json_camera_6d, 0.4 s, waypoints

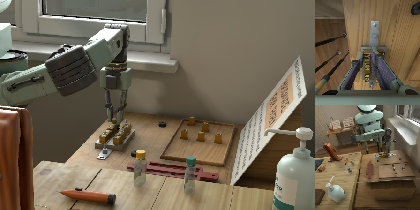R -128 35 1589, -4 95 31, 98 10 -19, 18. Base. Camera 585, 4 -95 -31
{"arm": {"position": [-0.128, 0.035, 1.589], "rotation": [0.215, -0.293, 0.932, 0.976, 0.102, -0.193], "gripper": 0.018}, "base": [0.000, 0.000, 0.000]}

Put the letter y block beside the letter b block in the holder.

{"arm": {"position": [-0.128, 0.046, 1.592], "rotation": [0.215, -0.294, 0.931, 0.976, 0.102, -0.193], "gripper": 0.014}, "base": [0.000, 0.000, 0.000]}
